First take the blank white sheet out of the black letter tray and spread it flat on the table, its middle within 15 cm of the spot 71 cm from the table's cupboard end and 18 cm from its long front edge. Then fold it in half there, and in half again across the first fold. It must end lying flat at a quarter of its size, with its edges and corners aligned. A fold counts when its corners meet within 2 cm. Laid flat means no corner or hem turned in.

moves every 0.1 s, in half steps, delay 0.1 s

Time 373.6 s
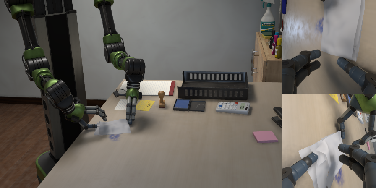C521 R447669610581552527557420480036t500473646i512526646m488526647e372624668 L479670613490564424491576565030t500524645i512477647m488477647e458625726

R512492501
R512492501
R512490501
R512490501
R512490501
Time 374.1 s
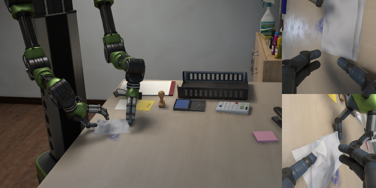C521 R450668610581552527557420480036t500473646i512526646m488526647e373623667 L479670613490564424491576565030t500524645i512477647m488477647e458625726

R512490501
R510492501
hold
R502496502
hold
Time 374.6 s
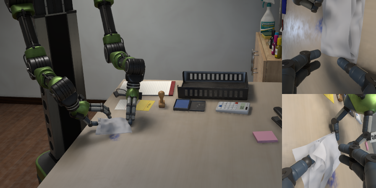C521 R452666610581552527557420480036t500473646i512526646m488526647e375622667 L479670613490564424491576565030t500524645i512477647m488477647e458625726

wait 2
R496502502
R492504503
R486508502
R484508502
R482508502
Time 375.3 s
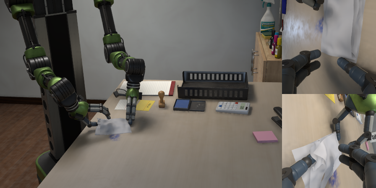C521 R451667610581552527557420480036t500473646i512526646m488526647e374623667 L479670613490564424491576565030t500524645i512477647m488477647e458625726

R481508504
R481508504
R482506502
R482502500
R482500500
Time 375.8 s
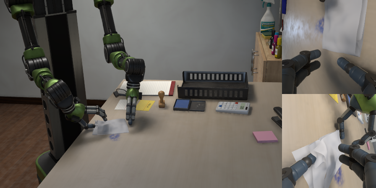C521 R447669610581552527557420480036t500473646i512526646m488526647e372624668 L479670613490564424491576565030t500524645i512477647m488477647e458625726

R482500500
R482498500
R480498500
R480498500
R480496500
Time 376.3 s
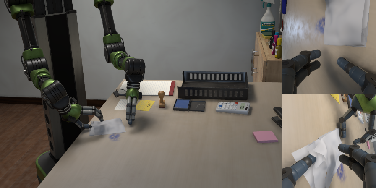C521 R443669609581552527557420480036t500473646i512526646m488526647e370625669 L479670613490564424491576565030t500524645i512477647m488477647e458625726

R480494500
R482492500
R484492500
R490492501
hold
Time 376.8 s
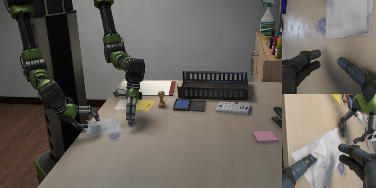C521 R439668609581552527557420480036t500473646i512526646m488526647e368625669 L479670613490564424491576565030t500524645i512477647m488477647e458625726

hold
hold
L503482508
L504464517
L499456524
L486458531
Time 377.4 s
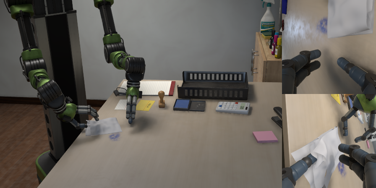C521 R439668609581552527557420480036t500473646i512526646m488526647e368625669 L480667614490564424491576565030t500524645i512477647m488477647e458625727

L459466540
L430472550502500500500
L408482552502502500500
L398490547500506500500
L392504532500516500500
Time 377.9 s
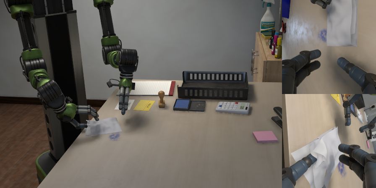C521 R439668609581552527557420480036t500473646i512526646m488526647e368625669 L470660622490565424491575565030t500524645i512477647m488477647e453629735

L391512520500524500500
L395518506500528500500
L403522499500528502500
L414526492500526502500
L427526490500524502500
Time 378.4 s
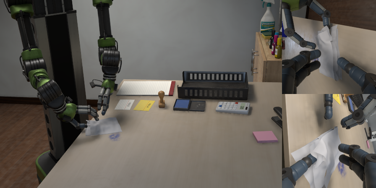C521 R439668609581552527557420480036t500473646i512526646m488526647e368625669 L447663626479565427502575566030t500524645i512477647m488477647e447632739

L453518491
L476510495500508500500
hold
hold
hold
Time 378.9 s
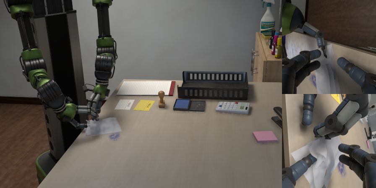C521 R439668609581552527557420480036t500473646i512526646m488526647e368625669 L437667624471565429508575565030t500524645i512477647m488477647e445631737

R500500500510500501500 L498498500496496502500
R500500498520502502500 L496498496494490501500
R499502494530504501500 L493498491490486503500
R499504494536504502500 L491498489488482503500
R499504494538504502500 L489498487485478504500
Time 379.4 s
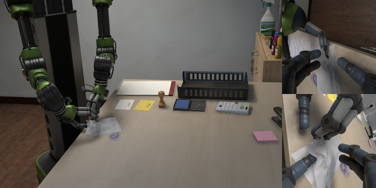C521 R439668608581549532557424470036t500473646i512526646m488526647e369623666 L437667623474561425504578563030t500524645i512477647m488477647e445631739

R500504496538502504500 L490496485485476504500
R500502496534502504500 L492496485485478504500
R500502498530502503500 L491496487485480504500
R498500500520502502500 L495498491488484503500
L494498495492488503500
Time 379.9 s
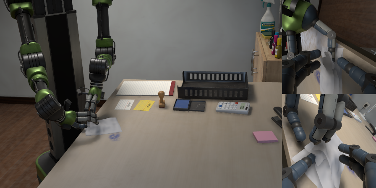C521 R439669607581541542558436451036t500473646i512526646m488526647e373614654 L435666619485553416492584554030t500524645i512477647m488477647e443633742

R500498502504500500500
L498498500
L500498500498498500500
hold
hold
